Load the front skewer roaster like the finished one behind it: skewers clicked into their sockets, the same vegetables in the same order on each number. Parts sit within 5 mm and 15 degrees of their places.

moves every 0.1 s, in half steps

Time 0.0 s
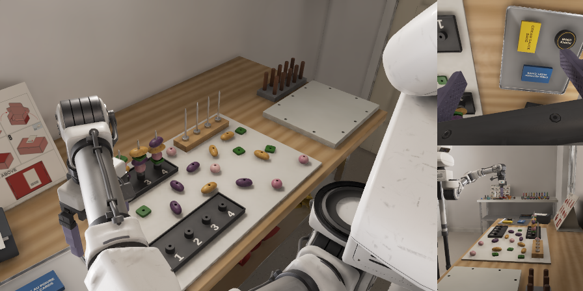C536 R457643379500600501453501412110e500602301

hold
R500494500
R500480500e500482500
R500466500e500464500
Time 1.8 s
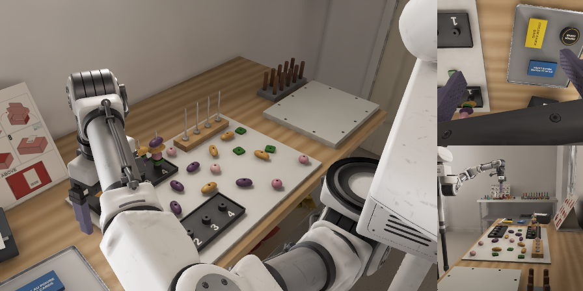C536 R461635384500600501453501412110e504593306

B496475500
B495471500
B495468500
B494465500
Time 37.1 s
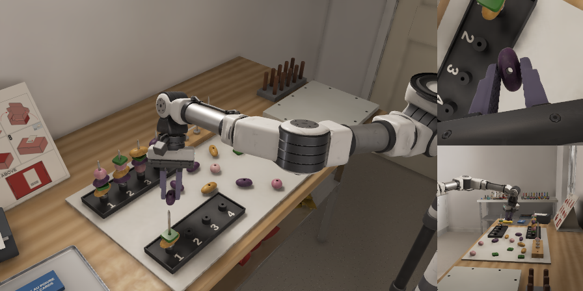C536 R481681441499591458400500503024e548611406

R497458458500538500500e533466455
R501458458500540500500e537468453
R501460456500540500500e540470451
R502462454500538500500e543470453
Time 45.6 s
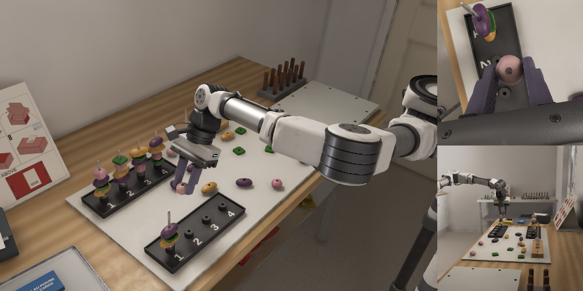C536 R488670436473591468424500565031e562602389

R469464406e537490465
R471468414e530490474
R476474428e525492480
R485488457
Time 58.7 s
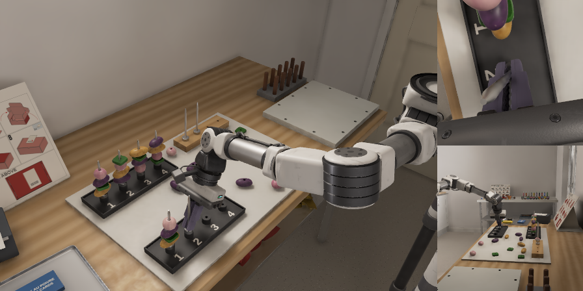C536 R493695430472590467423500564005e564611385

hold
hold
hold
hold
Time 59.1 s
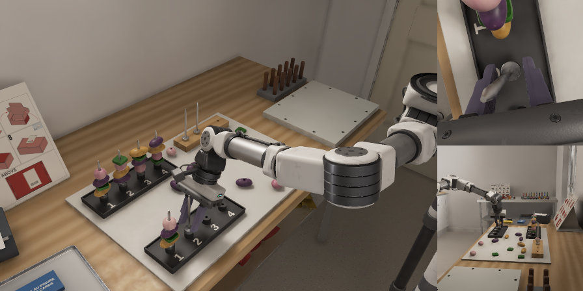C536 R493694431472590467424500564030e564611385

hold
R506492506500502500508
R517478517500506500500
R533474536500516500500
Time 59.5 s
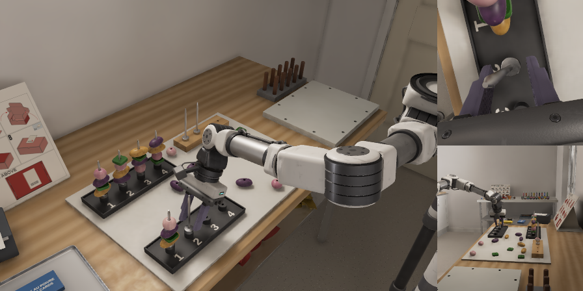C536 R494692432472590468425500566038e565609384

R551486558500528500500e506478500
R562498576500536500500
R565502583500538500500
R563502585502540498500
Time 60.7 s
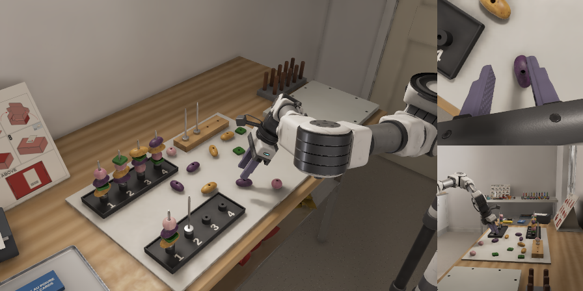C536 R529690483457590498494500600038e553606399

R511500517
hold
hold
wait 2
R500534498500496500497
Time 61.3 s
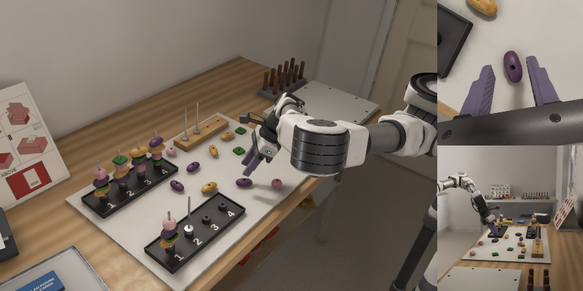C536 R530690485457590500497499600038e553607400

R500564498500492500500
R500566500
R500546500
R500524500500500500497
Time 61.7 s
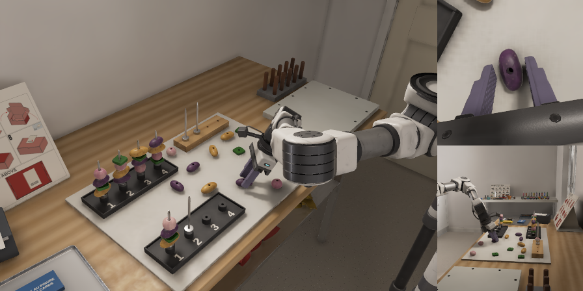C536 R530702485457590498494499600035e550615402

hold
R500502500500500500497
hold
R502500500500500500497
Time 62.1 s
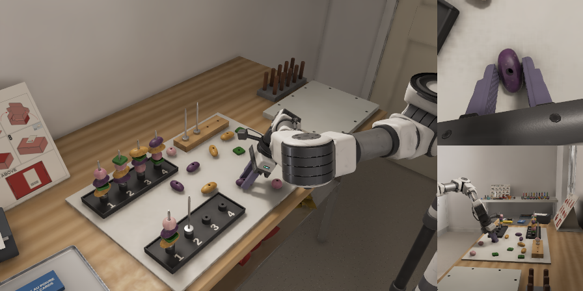C536 R530703485457590498494499600029e550616402

Re498490506
R500498500500500500497
hold
R498496498500500500497
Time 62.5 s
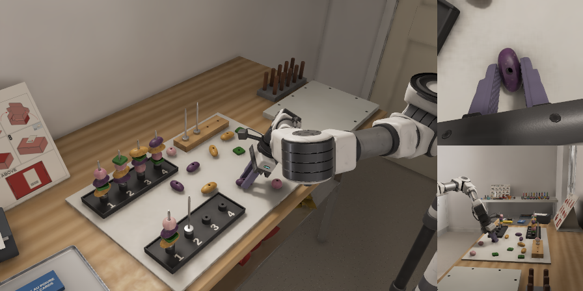C536 R530703485457590498493499600025e550615403

R493476490500494500497
R484454477500488500500
R468438454500478500497
R453434433500470500500
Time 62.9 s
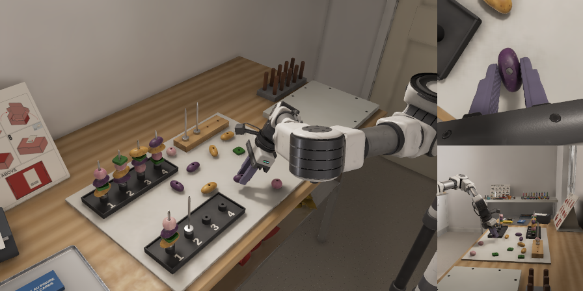C536 R527695480458590494485499599024e553609398

R446436422500464500500
R444438420500464500500
R442440420500466500500
R442442420498466500500
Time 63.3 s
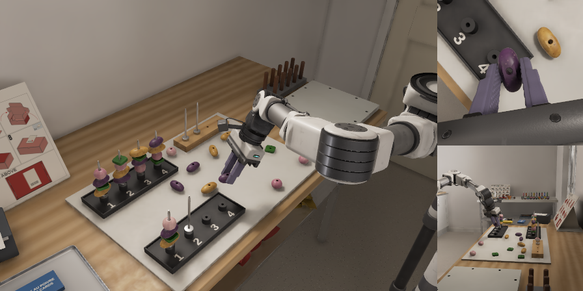C536 R515681463461591484460499592024e563602389

R442444420498464500500e531470480
R440446420500466500500e527472486
R440450418500466500500e521484486
R440452418500466500500e511516483
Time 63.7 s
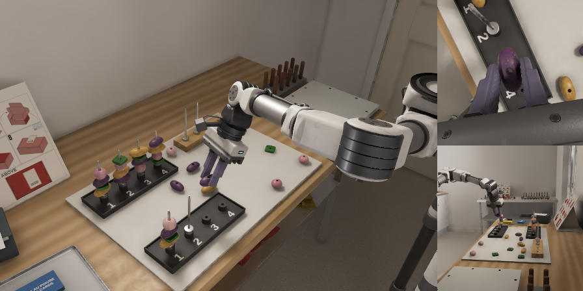C536 R502670445467591475438499578024e568597385

R444462422498468500500e505522486
R453474433498474500500e502510494
R471488458500484502500
R487500481500492502500
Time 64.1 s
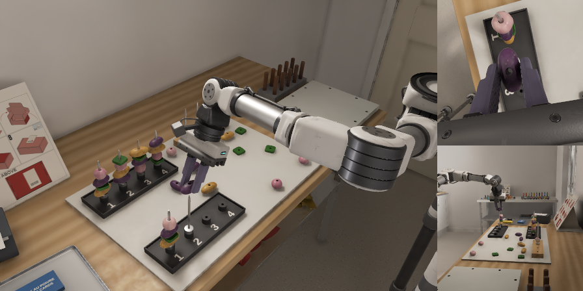C536 R493664432472591469425500566024e569600383

R496504494
hold
hold
hold
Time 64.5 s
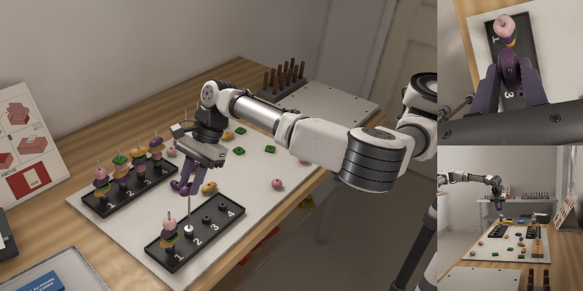C536 R492664431472591468423499564024e569600383

R502504502
R504508502
R504516502
R502526500
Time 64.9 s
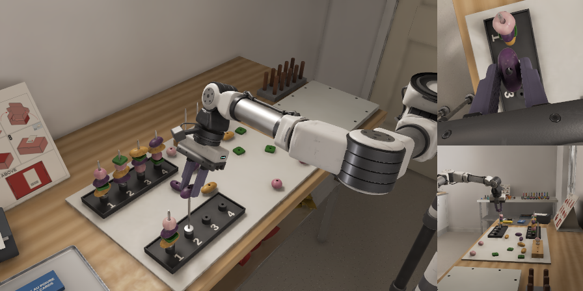C536 R493667431472591468423499564024e569601383

R500552500
R500580500e488534501
R500600500
R500600500
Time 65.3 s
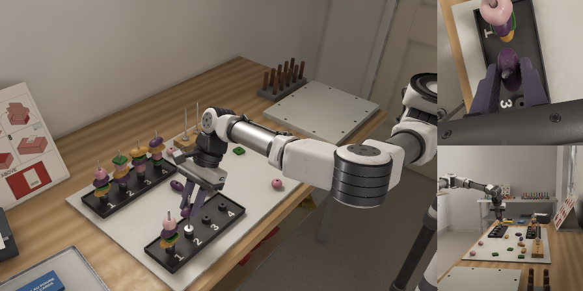C536 R493684431472591468424499564024e567608383

R500578500
R500550500
R500524500
hold
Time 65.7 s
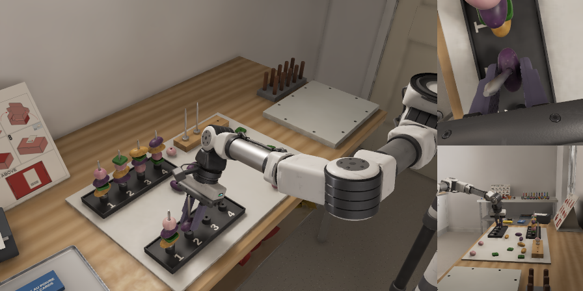C536 R493694431472591468424499564024e565615383

R500500500
hold
R500500500500500500514
hold
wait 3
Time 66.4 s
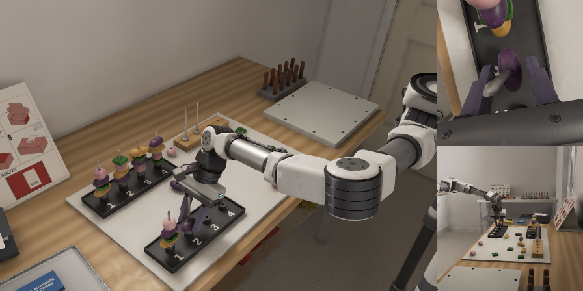C536 R493694431472591468424499564038e565615383

hold
R502498502
R509486507
R515474515e500476504
R525474534
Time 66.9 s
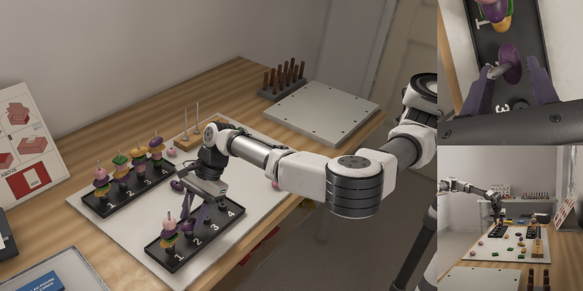C536 R495691432472591468423499564038e565613383

R533482560
R532492582500504498500
R525496594500508498500
R520500601500508500500
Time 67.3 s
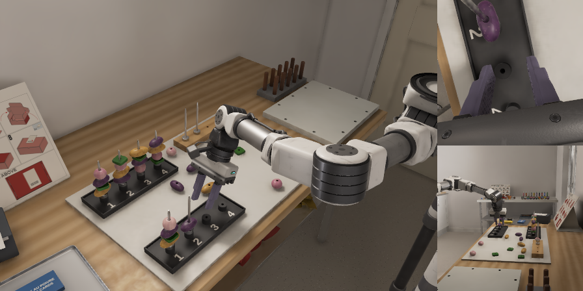C536 R500688446472591469425500566038e559612389

R518504601500508500500e451504564
R516506601500506500500e451504570
R513506595500506500500e455508572
R510508577
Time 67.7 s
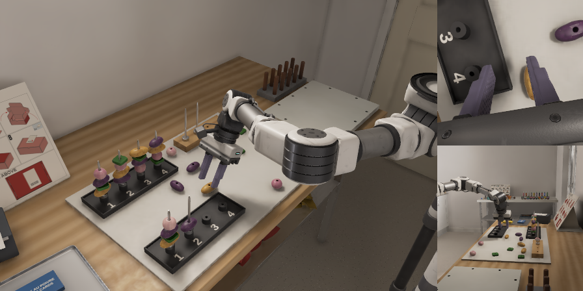C536 R504689470470591470429500570038e549614404

R504506554
R502502528
hold
hold
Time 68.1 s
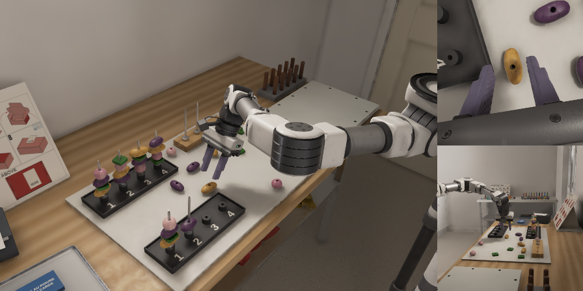C536 R505690477470591470429500571038e546615410

hold
R500534500500502500497
R500566498500504500500
R500568498
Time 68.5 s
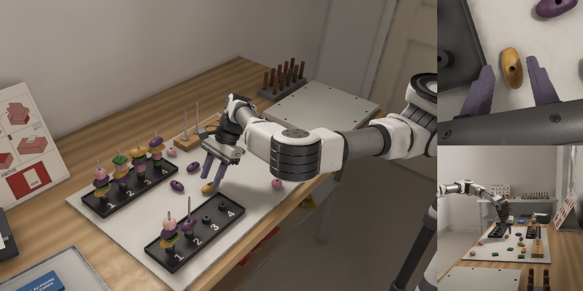C536 R505699477470591471430500572037e545619410

R500548500
R500524500500500500497
hold
R500500500500500500497
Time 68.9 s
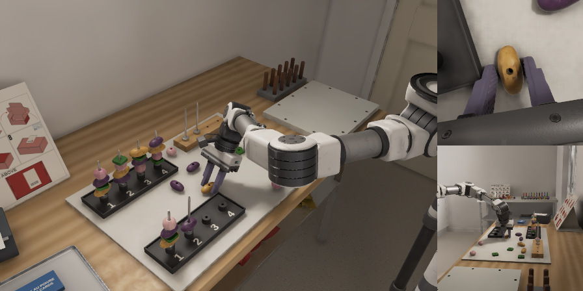C536 R505703477470591471430500572029e545623410

hold
R500500500500500500497
hold
R500500500500500500497
hold
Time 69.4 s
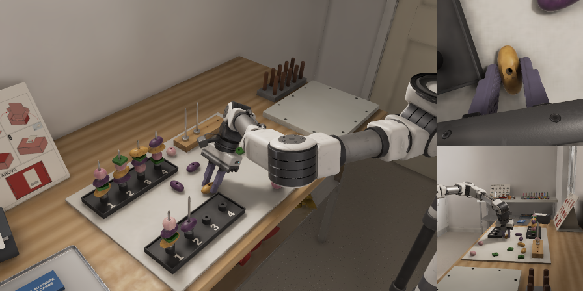C536 R505703477470591471430500572025e545623410

R500494500500500500497e500488500
R495472492
R489446483500500500497
R481430459500498500500
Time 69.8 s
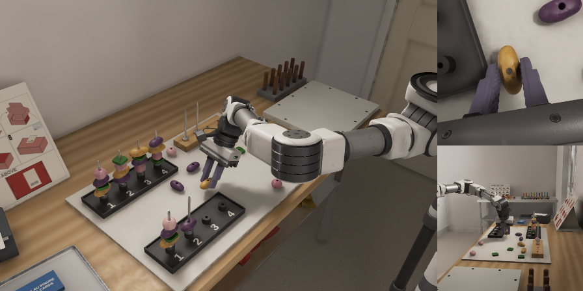C536 R503696474470591471430500572024e546619409

R473424438500496500500
R472426426500494500497
R472428422500494500500e540454449
R476430418500494500500e544456448
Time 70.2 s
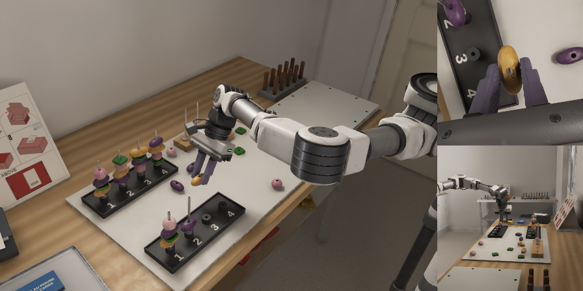C536 R497680458471591470428500569024e553610398

R477432415500494500500e546460450
R481436411500494500500e548466452
R483442411500494500500e549472454
R485452415498494500500e545476460
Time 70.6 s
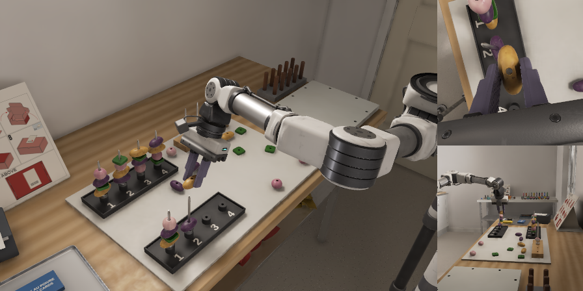C536 R494667439472591469425499566024e564603388

R488466427498496500500
R492486452
R496500478500498500500
R498506494
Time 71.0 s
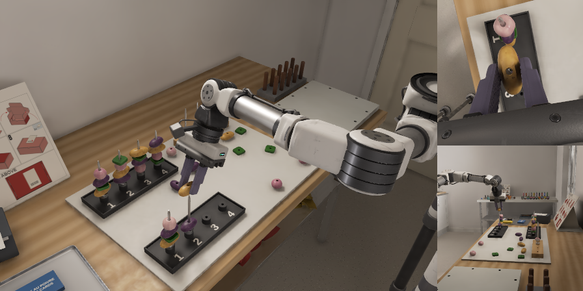C536 R492664431473591468424500564024e569601383

hold
hold
hold
R504504502
R506508502
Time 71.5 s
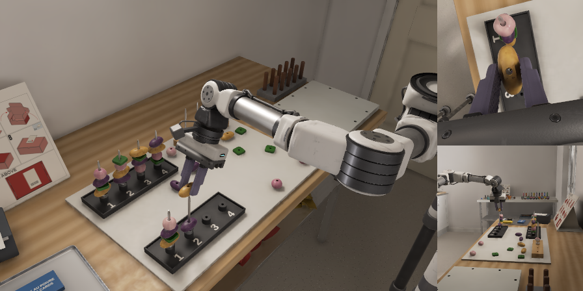C536 R493665431473591468423500564024e569601383

R504514502
R502524500
R500546500
R500566500e492528499
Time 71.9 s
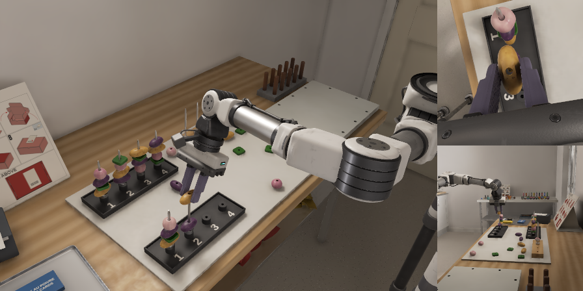C536 R493672431473591468423500564024e568604382

R500578502e490536499
R500578502e488540501
R502560500e492530501
R500538500
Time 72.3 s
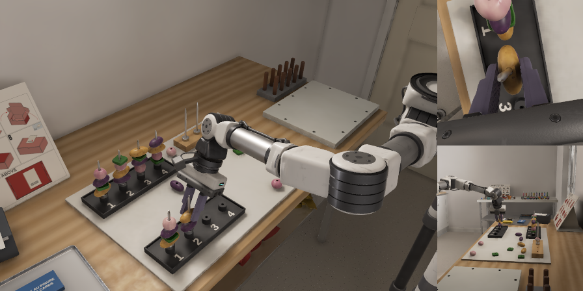C536 R493687431473591468423500564024e566612383

R500518500
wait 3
R500498500500500500514
hold
hold
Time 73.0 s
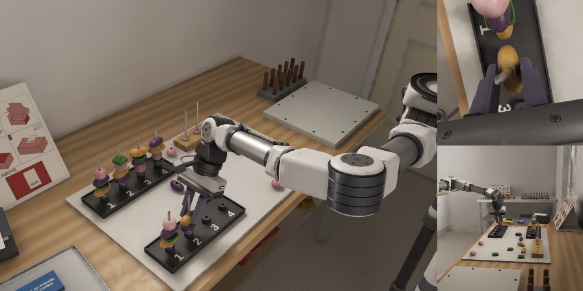C536 R493688431473591468423500564024e566613383

hold
hold
hold
R507490508500500500507
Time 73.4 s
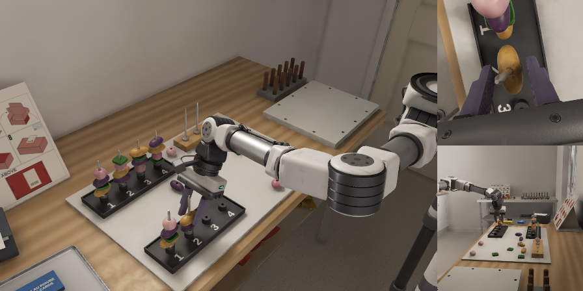C536 R493688431473591468423500564038e566613383

R517470519
R537462537
R560470556
R576486570e489486513
